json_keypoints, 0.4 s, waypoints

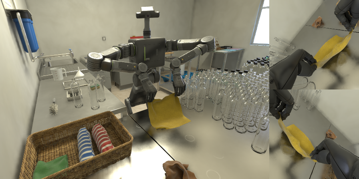R 347 -175 160, -9 -2 -100, 98 17 -9, 0, tips 13 46 125, 22 49 125, 1 51 127, -13 47 122, -28 49 110. L 362 30 159, -9 3 -100, -95 30 9, 0, tips 15 -49 121, 22 -55 126, 4 -54 124, -12 -49 122, -27 -51 109. Base. Camera 1111 -640 604, -84 38 -38, 43 90 -4
{"right": {"points": [358.0, -173.5, 279.1, 337.5, -177.1, 160.5, 357.1, -173.6, 158.7], "thumb": [12.7, 45.8, 124.6], "index": [22.0, 49.2, 125.3], "middle": [1.2, 50.8, 126.7], "ring": [-12.6, 47.3, 121.8], "little": [-27.8, 49.1, 109.5]}, "left": {"points": [372.2, 25.9, 278.5, 352.4, 32.8, 159.9, 371.4, 26.8, 158.1], "thumb": [15.3, -49.1, 121.0], "index": [22.4, -54.9, 125.8], "middle": [4.4, -53.6, 124.0], "ring": [-12.4, -49.2, 121.8], "little": [-27.3, -51.2, 109.5]}, "base": [0.0, 0.0, 0.000]}

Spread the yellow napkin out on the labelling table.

{"right": {"points": [360.7, -173.8, 286.3, 340.1, -177.5, 167.7, 359.7, -174.0, 165.9], "thumb": [19.3, 79.1, 108.0], "index": [18.8, 31.1, 117.2], "middle": [4.8, 38.4, 120.4], "ring": [-12.6, 47.5, 121.8], "little": [-27.8, 49.5, 109.5]}, "left": {"points": [374.8, 25.6, 285.8, 354.7, 32.5, 167.3, 374.1, 26.4, 165.4], "thumb": [18.4, -69.2, 110.1], "index": [19.5, -37.4, 117.8], "middle": [4.9, -47.9, 121.5], "ring": [-12.5, -49.1, 121.8], "little": [-27.2, -51.2, 109.5]}}
